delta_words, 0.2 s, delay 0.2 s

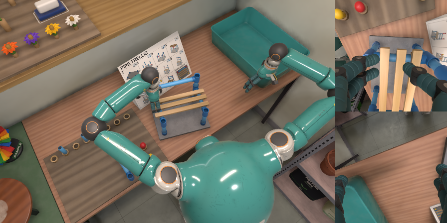R 431 995 691, -1 100 0, -96 -1 -27, 126, tips 0 -75 146, 12 74 147, -12 74 147. L -92 1011 596, -1 100 1, -27 -1 96, 34, tips 0 26 145, 12 -25 146, -12 -26 146. Base. Camera 2093, -2 88 48, 100 3 0

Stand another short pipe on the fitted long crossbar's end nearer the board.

R right 0 tipaway 0 L left 77 down 29 near 57 tipnear 1 open 1t500500501i500500500m500500500 B500500500
